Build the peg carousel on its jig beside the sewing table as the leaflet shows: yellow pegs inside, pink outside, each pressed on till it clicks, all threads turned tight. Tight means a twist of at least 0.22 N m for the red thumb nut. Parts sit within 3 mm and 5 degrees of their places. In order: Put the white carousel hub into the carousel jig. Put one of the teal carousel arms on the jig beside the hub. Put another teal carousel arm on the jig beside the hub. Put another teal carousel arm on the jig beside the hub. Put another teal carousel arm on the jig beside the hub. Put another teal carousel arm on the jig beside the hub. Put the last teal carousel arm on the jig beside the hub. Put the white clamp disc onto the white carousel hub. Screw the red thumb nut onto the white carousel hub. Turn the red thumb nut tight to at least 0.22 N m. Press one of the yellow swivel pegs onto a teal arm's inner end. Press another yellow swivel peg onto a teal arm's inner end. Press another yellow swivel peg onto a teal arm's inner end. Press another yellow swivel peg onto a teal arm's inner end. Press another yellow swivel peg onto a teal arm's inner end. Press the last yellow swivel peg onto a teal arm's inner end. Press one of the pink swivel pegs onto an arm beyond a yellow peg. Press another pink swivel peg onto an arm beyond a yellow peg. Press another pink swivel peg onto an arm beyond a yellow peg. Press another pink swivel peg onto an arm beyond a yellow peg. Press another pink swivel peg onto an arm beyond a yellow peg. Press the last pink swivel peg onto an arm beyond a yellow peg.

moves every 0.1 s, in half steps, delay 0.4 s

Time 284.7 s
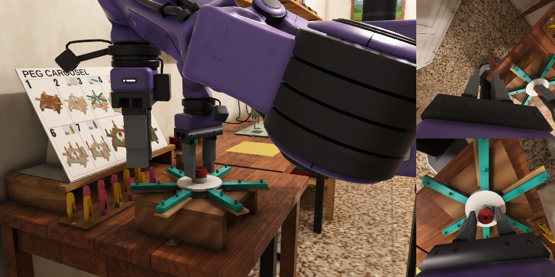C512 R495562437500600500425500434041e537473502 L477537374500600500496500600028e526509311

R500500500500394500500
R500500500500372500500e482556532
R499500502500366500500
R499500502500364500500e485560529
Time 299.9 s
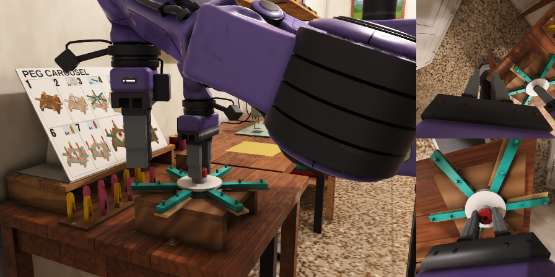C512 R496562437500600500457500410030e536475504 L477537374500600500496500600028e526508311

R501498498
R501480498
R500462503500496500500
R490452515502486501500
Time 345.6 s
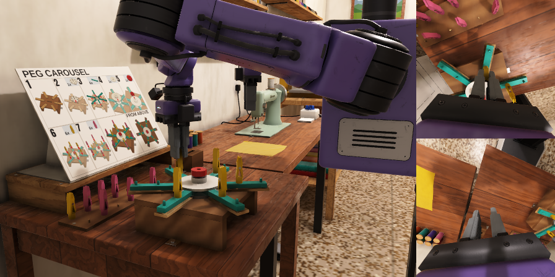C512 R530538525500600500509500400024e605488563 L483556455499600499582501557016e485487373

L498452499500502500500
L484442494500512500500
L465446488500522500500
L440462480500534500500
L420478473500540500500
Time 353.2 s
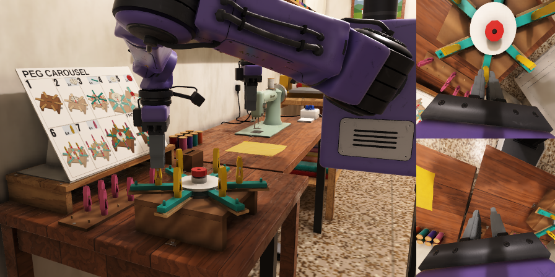C512 R531538524500600500509500400024e605488563 L473557436499600500506501400011e489484355

hold
hold
hold
L500504497
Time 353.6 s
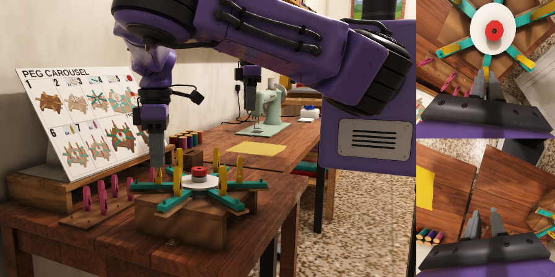C512 R530538525500600500509500400024e605488563 L473556436500600500506500400011e489484355

L501508496
hold
L501504498500500500513
hold
hold
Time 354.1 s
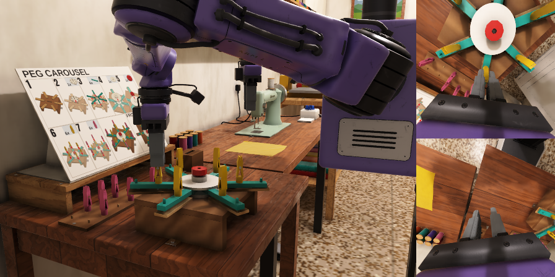C512 R530538525500600500509500400024e605488563 L473556436500600500506500400011e489484355

hold
L500496500
L500476500
L499454502500498500500
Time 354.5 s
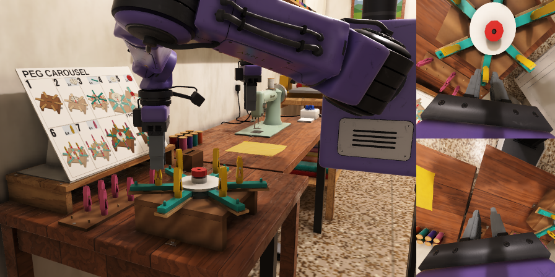C512 R530538525500600500509500400024e605488563 L473557435500600500506500400024e489484355

L491442511498488499500
L479446521500476497500
L464462535501464496500
L452478546501458496500
L446494554501456496500
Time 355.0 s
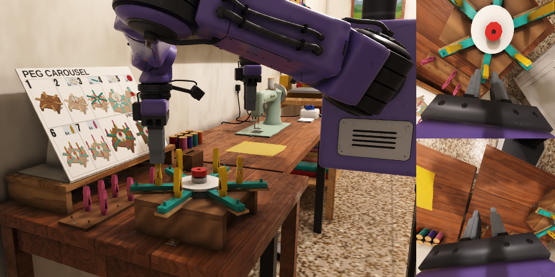C512 R530538525500600500509500400024e605488563 L473553436500600500506500400024e490483354

L443506557501456496500
L444518555501456496500
L446526554504456495500
L447534552504456495500
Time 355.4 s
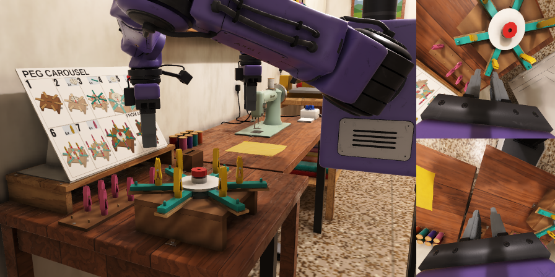C512 R530538525500600500509500400024e605488563 L467546442502600501527500404024e489480360

L448540550505456497500
L451546550504456498500
L452550549504454498500
L455552546504454498500
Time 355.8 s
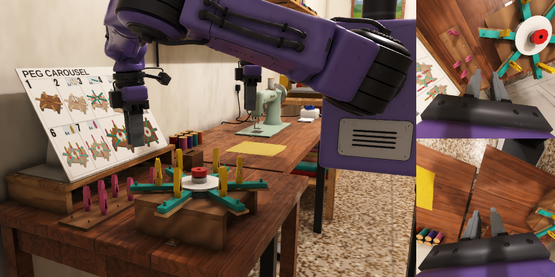C512 R530538525500600500509500400024e605488563 L458549451505600502551499414024e486483371

L455554543504454498500
L456556541504456498500
L459556538504460498500
L466552534503468500500
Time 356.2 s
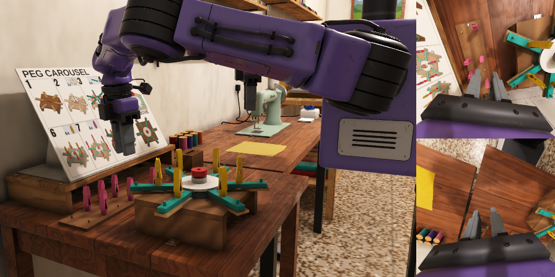C512 R530538525500600500509500400024e605488563 L450556460506600506571499430024e484489381

L473544525503478500500
L485530514
L495516506502494501500
L499504502
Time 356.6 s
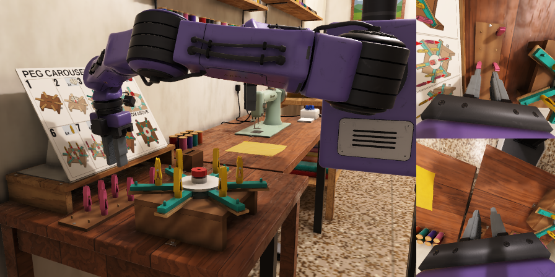C512 R530538525500600500509500400024e605488563 L443564466507599509585499448024e484496391

hold
hold
L498514499502500501500
L498528499
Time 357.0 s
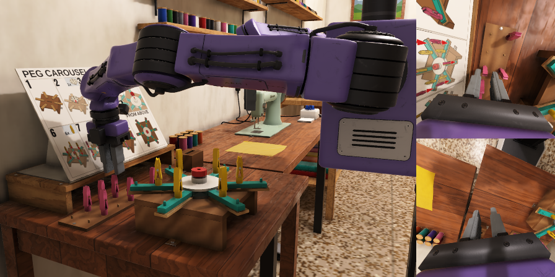C512 R530538525500600500509500400024e605488563 L440570469506599511590499457024e484501396

L498536499
L498532499
L497520500
L500512500500500503476
L500506500
